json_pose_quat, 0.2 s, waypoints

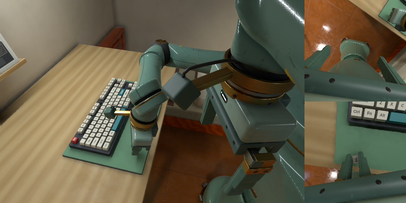R 546 -91 44, 18 0 -98, 6 -100 1, 15. L 411 76 292, 0 0 -100, 0 -100 0, 110. Base. Camera 533 227 537, -8 -72 -69, -100 8 3
{"right": {"position": [0.546, -0.091, 0.044], "rotation": [0.000, 0.996, 0.028, 0.089], "gripper": 0.015}, "left": {"position": [0.411, 0.076, 0.292], "rotation": [0.000, 1.000, 0.000, -0.001], "gripper": 0.110}, "base": [0.000, 0.000, 0.000]}

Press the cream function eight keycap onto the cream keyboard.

{"right": {"position": [0.557, -0.107, 0.068], "rotation": [-0.004, 0.993, 0.075, 0.089], "gripper": 0.013}, "left": {"position": [0.411, 0.076, 0.293]}}
